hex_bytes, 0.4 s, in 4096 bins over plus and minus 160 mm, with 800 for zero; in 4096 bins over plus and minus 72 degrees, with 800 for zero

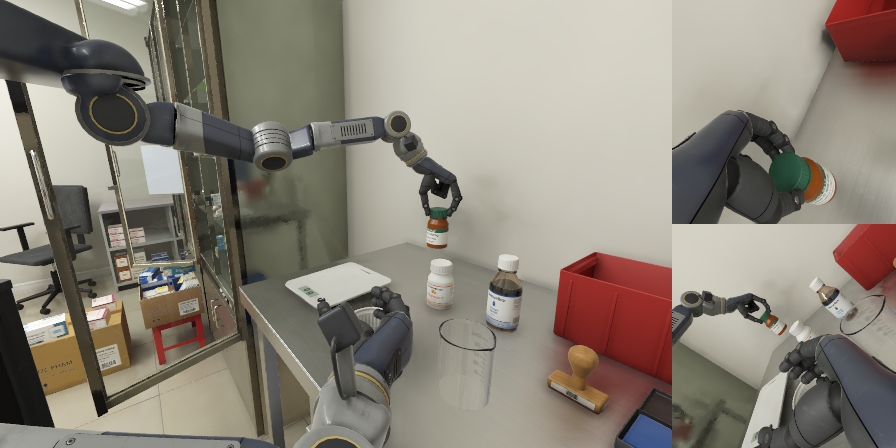R 16 208 379, -37 0 93, 93 0 37, 64, tips 15 8 125, 21 86 126, 4 86 125, -12 87 122, -27 89 109. L 255 170 768, 0 100 1, -100 0 9, 34, tips 15 -22 124, 25 -71 125, 6 -72 125, -10 -42 57, -22 -41 52. Camera 344, -1 25 97, 100 3 0

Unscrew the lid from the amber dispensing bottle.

80080080080080080055F800800800800800800800800800800800800800800800BA2A1A64A8027FEB91CBF8008008008008008008008008007FF7F37F57FA7F07F1
